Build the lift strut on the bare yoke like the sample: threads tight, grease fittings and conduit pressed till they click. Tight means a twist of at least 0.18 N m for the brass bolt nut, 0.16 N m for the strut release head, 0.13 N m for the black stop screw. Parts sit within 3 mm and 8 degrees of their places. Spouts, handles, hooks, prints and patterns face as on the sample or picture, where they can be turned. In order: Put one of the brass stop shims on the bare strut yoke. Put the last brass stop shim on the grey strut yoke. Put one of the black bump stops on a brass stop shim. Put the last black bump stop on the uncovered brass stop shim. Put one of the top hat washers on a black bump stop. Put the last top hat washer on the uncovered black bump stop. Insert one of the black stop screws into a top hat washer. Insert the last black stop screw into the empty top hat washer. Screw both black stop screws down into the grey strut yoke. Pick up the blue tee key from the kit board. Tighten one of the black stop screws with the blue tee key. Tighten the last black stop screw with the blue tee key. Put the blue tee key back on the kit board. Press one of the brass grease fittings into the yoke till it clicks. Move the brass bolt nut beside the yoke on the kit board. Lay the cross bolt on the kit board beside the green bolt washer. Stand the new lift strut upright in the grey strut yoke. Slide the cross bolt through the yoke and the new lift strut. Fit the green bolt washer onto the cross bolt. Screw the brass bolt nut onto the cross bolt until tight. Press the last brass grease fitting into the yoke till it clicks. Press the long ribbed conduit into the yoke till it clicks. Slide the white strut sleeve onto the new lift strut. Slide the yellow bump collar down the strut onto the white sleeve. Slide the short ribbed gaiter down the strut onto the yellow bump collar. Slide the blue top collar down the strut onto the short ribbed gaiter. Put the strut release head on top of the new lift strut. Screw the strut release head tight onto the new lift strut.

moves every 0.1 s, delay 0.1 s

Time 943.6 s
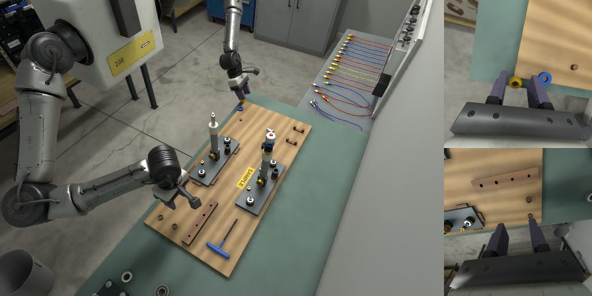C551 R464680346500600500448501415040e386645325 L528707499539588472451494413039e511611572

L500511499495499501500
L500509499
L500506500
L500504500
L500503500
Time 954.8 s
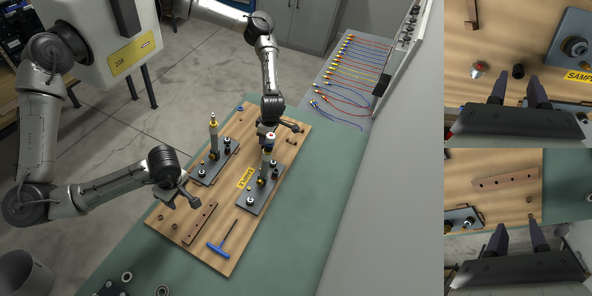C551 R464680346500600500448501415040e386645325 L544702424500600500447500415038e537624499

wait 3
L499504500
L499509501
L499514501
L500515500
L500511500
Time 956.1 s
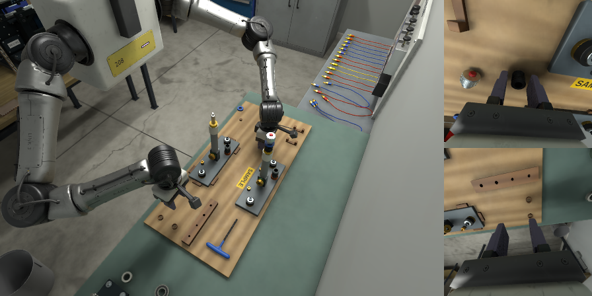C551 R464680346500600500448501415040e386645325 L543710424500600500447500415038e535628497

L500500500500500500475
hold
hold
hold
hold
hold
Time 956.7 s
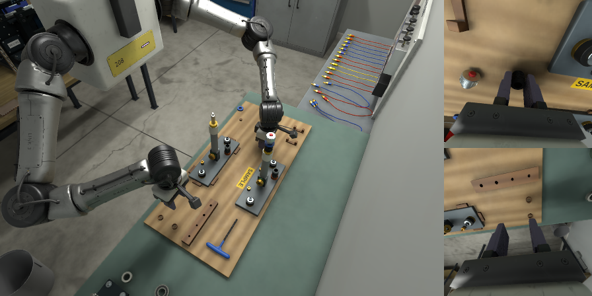C551 R464680346500600500448501415040e386645325 L544710424500600500447500415025e535628497

hold
hold
L500494500
L499486500
L492473498
L484463496e507480504
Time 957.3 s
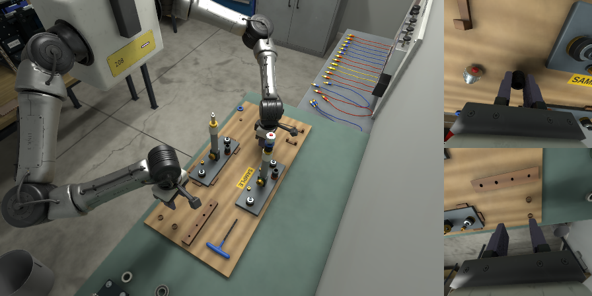C551 R464680346500600500448501415040e386645325 L543706424500600500447500415024e535627498

L477458493e507477501
L472458492
L470458491
L470458491
L470457490
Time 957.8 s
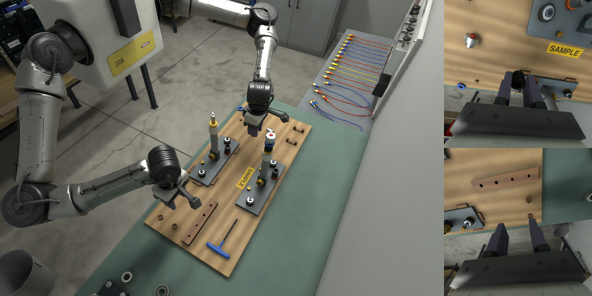C551 R464680346500600500448501415040e386645325 L529683420500600500447500415024e539617499

L470458491e503479489
L470458491
L470458491
L470459491
L470459491
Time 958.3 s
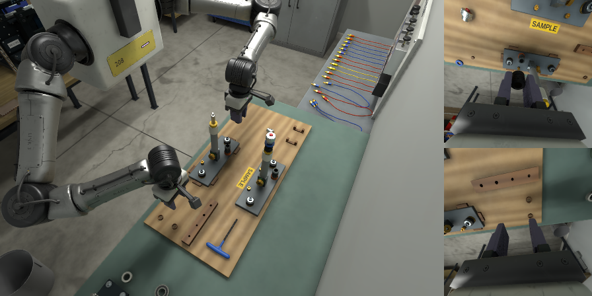C551 R464680346500600500448501415040e386645325 L513659415500600500447500415024e540606493

L470458490500499500500
Re500500500 L469460490e496476478
L468473490
L470487491
L481500494
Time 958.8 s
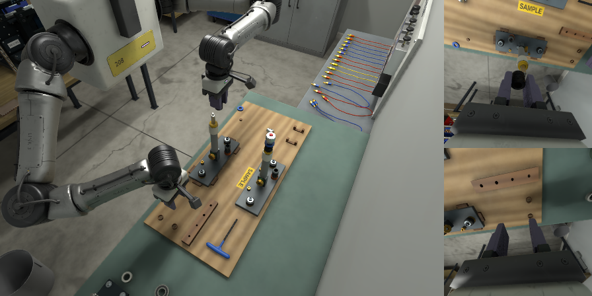C551 R464680346500600500448501415040e386645325 L496641410501600500448500414024e538595481

L493508498
L500509500
hold
hold
L500500500
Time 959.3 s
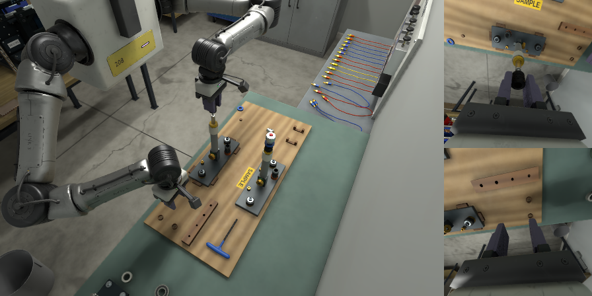C551 R464680346500600500448501415040e386645325 L493643409500600500448500414024e537596477

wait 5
L500501500
L500503500
L500505499
L500506499
L500506500
L500506500
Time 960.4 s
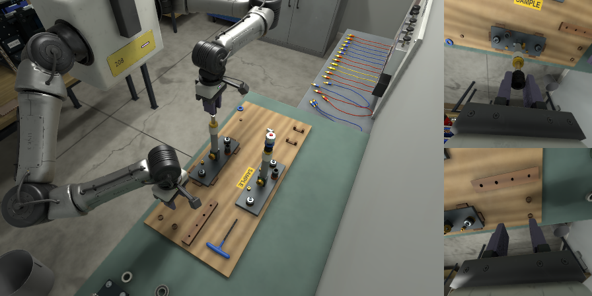C551 R464680346500600500448501415040e386645325 L493645409500600500448500414024e537598477

L500505500
L500505500
L500506500
L500506500
L500504500
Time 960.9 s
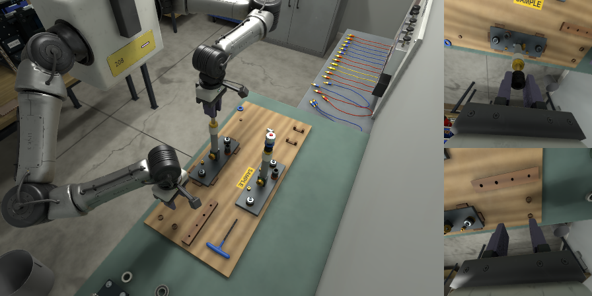C551 R464680346500600500448501415040e386645325 L493648409500600500448500414024e537599477

L500502500
hold
hold
hold
L500503500
L500507500
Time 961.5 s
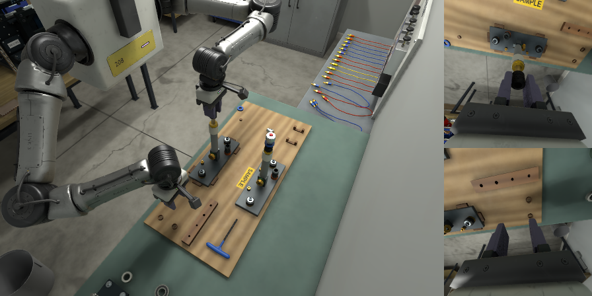C551 R464680346500600500448501415040e386645325 L493649409500600500448500415024e537600477

L500512500
L500515500
L500514500
L500510500
hold
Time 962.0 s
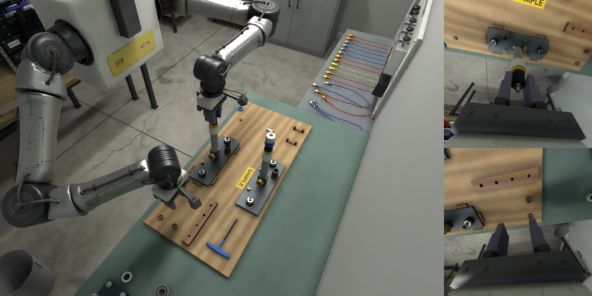C551 R464680346500600500448501415040e386645325 L493656409500600500448500415024e537604477

hold
L500500500
hold
L500500500500500500510
L500500500500500500508
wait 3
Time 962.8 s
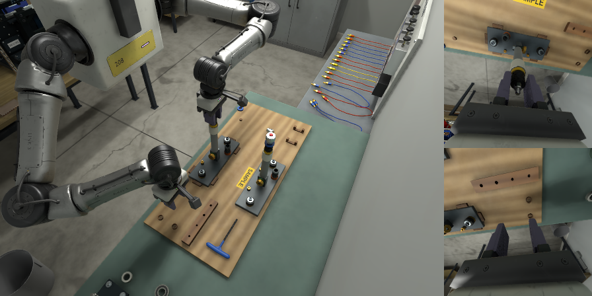C551 R464680346500600500448501415040e386645325 L493657409500600500448500415031e537605477

hold
L500499500
L500496500
L500490500500500500509
L500480501
L502472504e502481503
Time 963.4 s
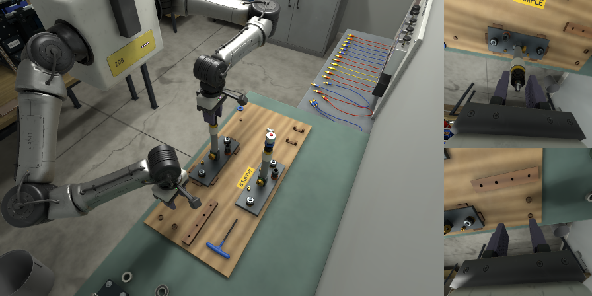C551 R464680346500600500448501415040e386645325 L492654409500600500448500415032e537604477

L507476517e506483518
L513488532e509491534
L515506541e509501543
L516521543
L516528542
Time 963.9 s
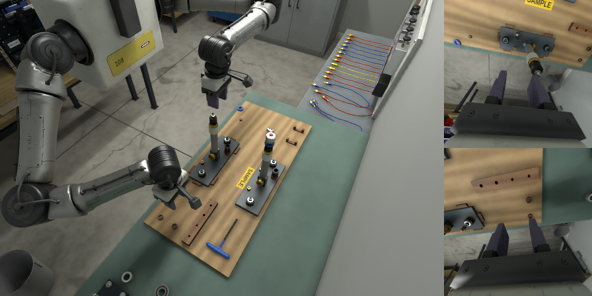C551 R464680346500600501448501415040e386645325 L497647421500600500448500414041e540598490

L516530541
L516531542
L516531542
L515530541
L516530541
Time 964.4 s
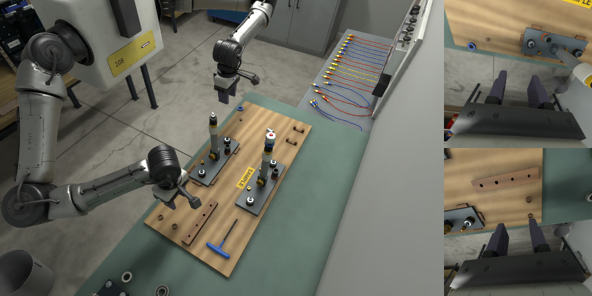C551 R464680346500600501448501415040e386645325 L506663444500600500448500415041e540607517

L516530541e487506548
L516531542e485503545
L516530541
L516531541
L515533539500501500500
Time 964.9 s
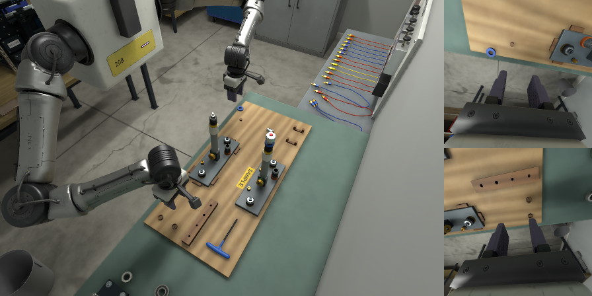C551 R464680346500600501448501415040e386645325 L515680466500600500448500415041e532610542

L513536536
L511540529
L508541521
L505533511
L502521504e502505495
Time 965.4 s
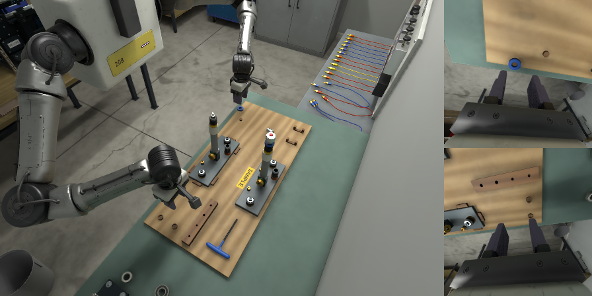C551 R464680346500600501448501415040e386645325 L521700484500600500447500415041e524615555

L501509501
L500502500
hold
hold
hold
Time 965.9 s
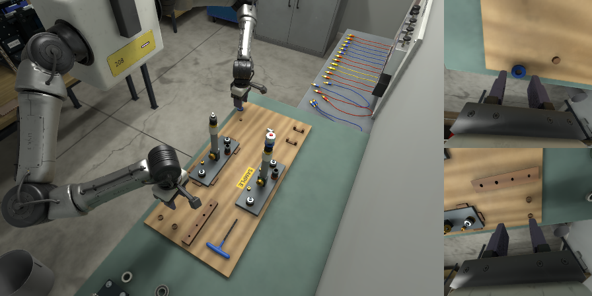C551 R464680346500600500448501415040e386645325 L521706485500600500447500415041e525616554

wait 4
L500504500
L500509500
L500514500
L500515500
L500512500
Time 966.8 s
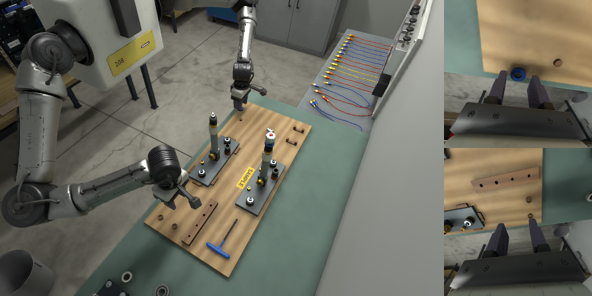C551 R464680346500600500448501415040e386645325 L522709485500600500447500415041e525618553

L500507500
L500504500
L500502500
L500501500
L500500500500500500477
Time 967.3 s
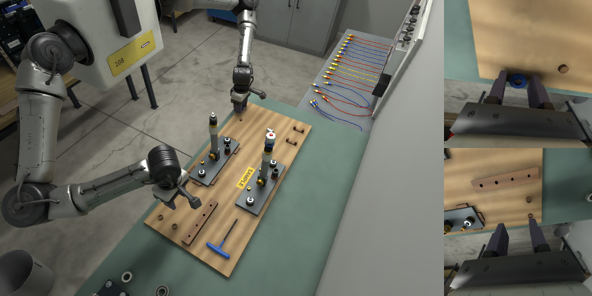C551 R464680346500600500448501415040e386645325 L521713485500600500447500415041e525620551

hold
hold
hold
hold
hold
hold
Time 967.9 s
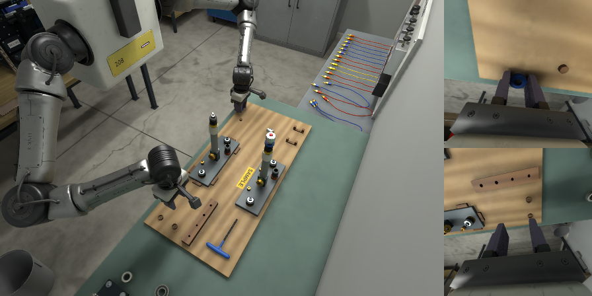C551 R464680346500600500448501415040e386645325 L521713485500600500447500415029e525620551

hold
L500493500
L499485497
L495474487
L491466476
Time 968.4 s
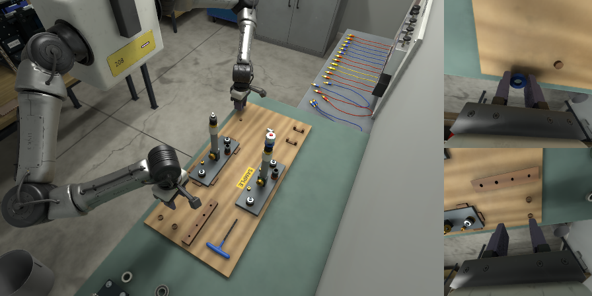C551 R464680346500600501448501415040e386645325 L521709484500600500447500415028e525619552

L488463467
L486465463e515495474
L485466461e517494468
L485466460
L485467461
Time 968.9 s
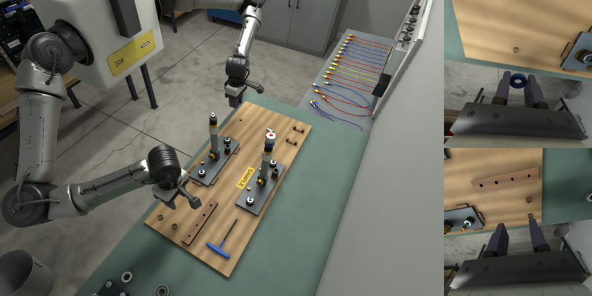C551 R464680346500600500448500415040e386645325 L514689465500600500447500415028e532615541

L485466461
L485466460
L485467460e511489454
L485467461e509486453
L485466461
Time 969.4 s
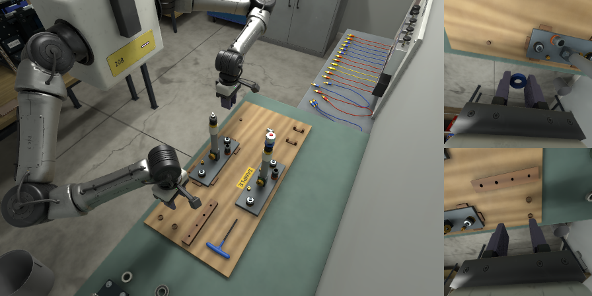C551 R464680346500600500448500415040e386645325 L506671443500600500447500415028e539612519

L485466461
L485466461
L485467461500499500500
L485467460
L485470461
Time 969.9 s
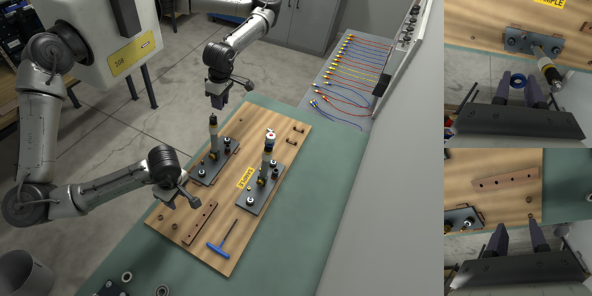C551 R464680346500600500448500415040e386645325 L498652422500600500448500415028e540604494

L486476464e492484461
L491491476
L496505489
L499507497
L500503500
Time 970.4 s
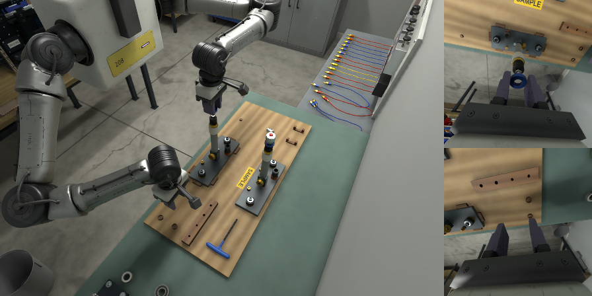C551 R464680346500600500448500415040e386645325 L492646409500600500448500414028e537599477

hold
hold
L500500500
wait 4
L500501500501500501500
L500503500501500502500
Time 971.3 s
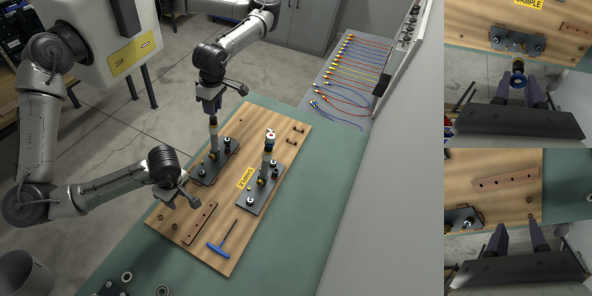C551 R464680346500600500448501415040e386645325 L493646409500600500448500415028e537599477

L501505500501500502500
L501506500
L500506500
L500506500
L500506500
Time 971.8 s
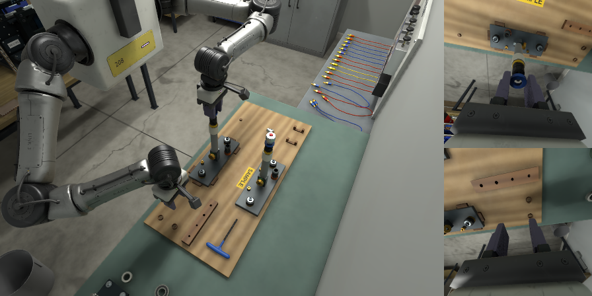C551 R464680346500600500448501415040e386645325 L493649409498600502448500415028e537601477

L500505500
L500505500
L500506500
L500506500
L500505500
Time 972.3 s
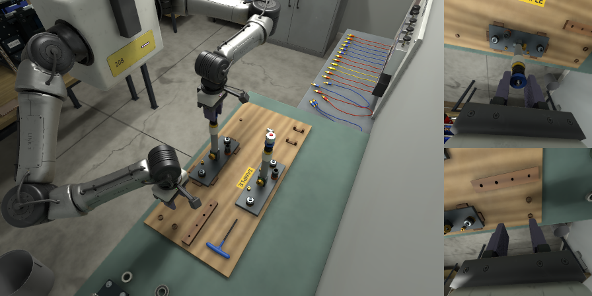C551 R464680346500600500448501415040e386645325 L493652409498600502448500415028e537603477

hold
hold
hold
L500500500500500501510
L500500500500500501508
hold
